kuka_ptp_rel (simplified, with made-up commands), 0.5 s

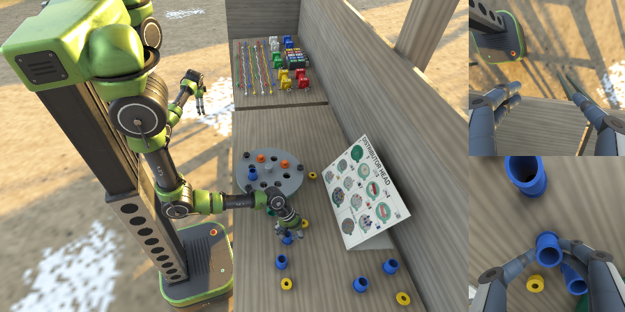R joints 7 -6 87 -30 -51 -130, 458 -309 878, 0 0 -100, -72 69 0, 29, tips 0 -22 143, 12 24 146, -12 25 146. L joints 50 -18 124 -18 -71 -152, 264 490 1037, 0 0 -100, 22 98 0, 79, tips 0 49 145, 12 -47 147, -12 -48 147. Torso joints 827. Base. Camera 178 -750 1888, 14 68 -72, 96 -27 -7

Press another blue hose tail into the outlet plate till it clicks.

R: PTP_REL {A1 -8.45, A2 0.46, A3 12.94, A4 -0.97, A5 -18.73, A6 5.04}
R: GRIP(14.3)
L: GRIP(79.8)
